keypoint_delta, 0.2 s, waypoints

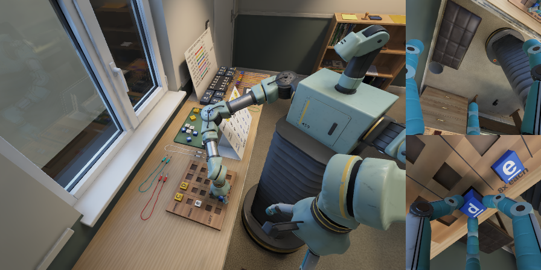R 46 962 455, 11 99 0, 99 -11 -9, 32, tips 0 -24 146, 20 12 147, -22 11 146. L 183 468 116, 0 100 0, -59 0 81, 142, tips 0 82 147, 71 -41 147, -71 -41 147. Base. Camera 1820, -4 73 68, 100 6 0

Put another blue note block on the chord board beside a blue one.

R500506499513497502485501504t500504499i493497497m507496497 L500500500 B500500500
